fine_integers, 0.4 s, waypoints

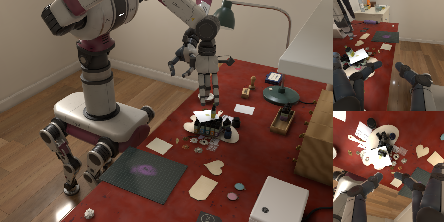R 676 -139 188, 4 -6 -100, 56 -83 7, 26, tips 0 -23 145, 23 100 131, 0 21 147, -23 100 131. L 506 -18 169, 16 -89 -42, -99 -14 -7, 30, tips 0 25 145, 23 -102 129, 0 -23 146, -23 -102 129. Camera 1075 -1090 778, -42 72 -55, 86 51 0
67551,-13859,18806,29385,9008,363,2579,0,-2289,14498,2303,10044,13114,0,2060,14660,-2303,10044,13114,50607,-1828,16892,16351,-14835,11107,2972,0,2486,14460,2303,-10203,12944,0,-2256,14621,-2303,-10203,12943

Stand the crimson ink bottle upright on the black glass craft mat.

67523,-13816,18901,29343,9089,362,2608,0,-2305,14482,2303,10343,12818,0,2130,14697,-2303,10343,12818,50585,-1847,17011,16347,-14872,11074,2983,0,2440,14427,2303,-10122,13017,0,-2291,14631,-2303,-10122,13017
